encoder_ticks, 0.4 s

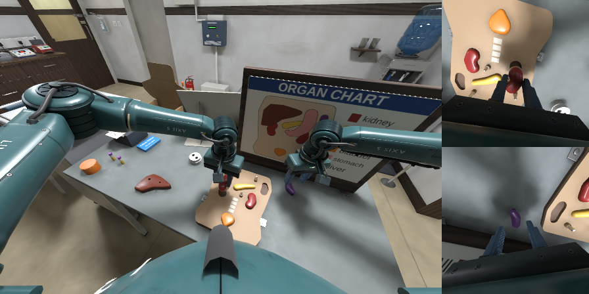R joints 94 60 -107 115 -97 74 -131, 418 -259 63, 6 1 -100, -12 99 0, 46. L joints 96 12 -107 98 -86 74 -119, 408 -9 71, 1 0 -100, 39 92 0, 31. Torso joints 378. Base. Head 0 42. Camera 113 0 493, 74 0 -67, 0 -100 0
3120,2732,828,3356,948,2894,554,46,3144,2189,832,3160,1067,2885,695,31,378,0,0,2048,2047,2526

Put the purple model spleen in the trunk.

3103,2724,820,3353,927,2881,558,46,3130,2187,822,3160,1052,2873,704,28,378,0,0,2048,2048,2526
